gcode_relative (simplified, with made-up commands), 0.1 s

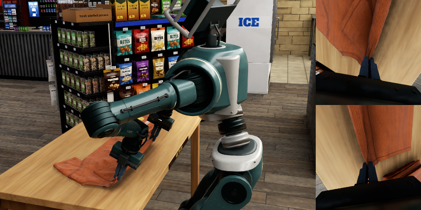R 323 -193 41, 40 2 -91, 92 0 40, 4. L 331 191 39, 41 -1 -91, -91 1 -41, 4. Base. Camera -203 1334 688, 30 -91 -29, -95 -30 -2

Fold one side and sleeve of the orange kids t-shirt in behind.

T1 G91 G1 X-4.7 Y0.0 Z-2.8 A0.0 B0.0 C0.0 S0.0
T2 G91 G1 X-4.5 Y0.1 Z-3.2 A0.0 B0.0 C0.0 S0.0
